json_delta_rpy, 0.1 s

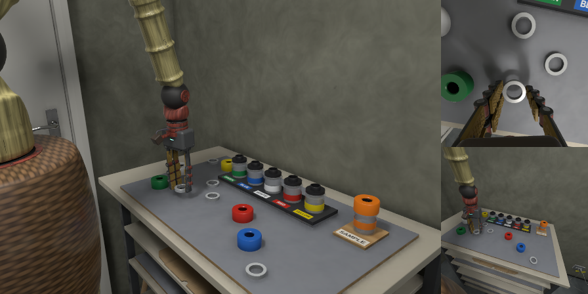R 523 141 904, 0 0 -100, 21 -98 0, 43. Base. Camera -14 -751 1360, 58 75 -31, 78 -62 -3

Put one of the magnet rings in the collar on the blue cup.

{"arm": {"position": {"x": 20.4, "y": -9.3, "z": 9.3}, "grip": 0.27}}
